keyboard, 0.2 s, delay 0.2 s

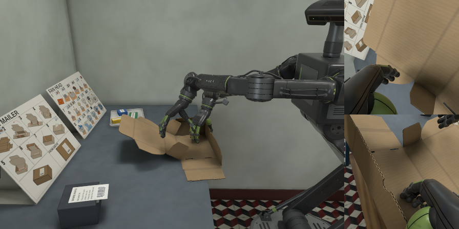R 146 583 1190, 14 99 -1, -77 10 -62, 82, tips 16 -3 124, 21 93 125, 4 93 124, -13 89 122, -27 89 109. L 18 477 1017, 18 89 -42, 98 -21 -4, 96, tips 15 19 120, 21 -112 121, 4 -112 122, -12 -113 118, -28 -110 98. Base. Camera 605, -1 36 93, 100 2 0

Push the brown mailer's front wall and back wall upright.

R> x1 L> d10 f14 s1 q2 l4
